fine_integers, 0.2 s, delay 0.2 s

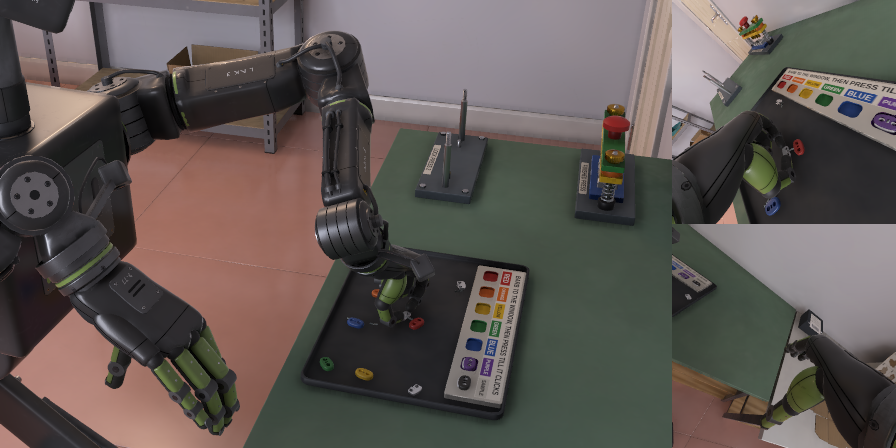R 384 -274 211, 0 0 -100, 100 0 0, 96, tips 15 -12 123, 21 106 124, 4 106 125, -13 107 122, -28 104 102. L 489 176 5, 1 3 -100, -33 -94 -3, 5, tips 18 -32 107, 18 -60 109, 7 -45 62, -10 -43 56, -22 -41 51. Base. Camera 745 -843 789, -28 81 -52, 94 33 0
38390,-27435,21101,22174,22200,17,9600,1495,-1204,12306,2111,10564,12424,395,10633,12533,-1254,10668,12163,-2815,10435,10223,48890,17560,530,-30658,5180,-106,539,1830,-3206,10665,1816,-6020,10859,655,-4468,6248,-985,-4295,5571,-2156,-4138,5101,0,0,0

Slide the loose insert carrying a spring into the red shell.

38375,-27433,21106,22165,22192,32,9600,1492,-1200,12307,2112,10562,12425,393,10631,12533,-1256,10666,12164,-2816,10434,10224,48690,17650,355,-30659,5180,-106,0,1841,-3731,10462,1906,-5488,10609,654,-4494,6328,-1002,-4279,5563,-2118,-4137,5110,-7,-6,0
